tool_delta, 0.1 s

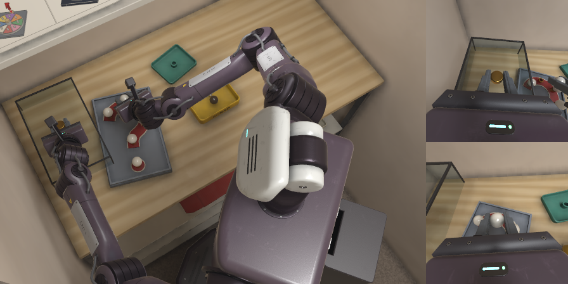R -225 1298 698, -48 66 58, 79 3 62, 29. L -390 1231 572, -38 58 72, 88 0 47, 27. Base. Camera 1406, 4 92 39, 100 -4 0

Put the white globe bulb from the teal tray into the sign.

R504500528500500500496 L501500499500500500473 B500500500
